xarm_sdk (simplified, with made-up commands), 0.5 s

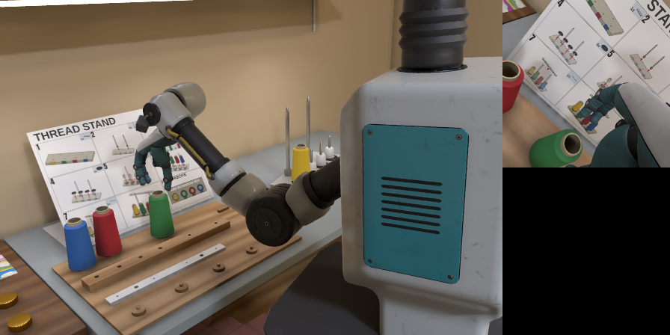R 629 -207 145, 0 0 -100, 100 -9 0, 60, tips 15 9 124, 24 84 125, 6 85 126, -10 40 66, -21 39 60. Base. Camera -82 506 523, 50 -80 -34, -85 -52 -5
arm.set_servo_cartesian([629.0, -207.3, 145.3, -180.0, 0.1, 84.7])
arm.set_gripper_position(531)
arm.move_thumb(15.1, 9.3, 124.4)
arm.move_index(23.7, 83.9, 125.4)
arm.move_middle(6.1, 84.7, 125.5)
arm.move_ring(-9.6, 40.4, 65.7)
arm.move_little(-20.9, 38.7, 59.8)
base.move(0.0, 0.0, 0.0)

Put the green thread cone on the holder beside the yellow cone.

arm.set_servo_cartesian([628.1, -207.7, 100.6, -179.9, 0.1, 84.6])
arm.set_gripper_position(470)
arm.move_thumb(15.1, 12.4, 124.4)
arm.move_index(23.7, 80.9, 125.4)
arm.move_middle(6.1, 81.7, 125.5)
arm.move_ring(-9.7, 40.4, 65.4)
arm.move_little(-20.9, 39.7, 59.8)
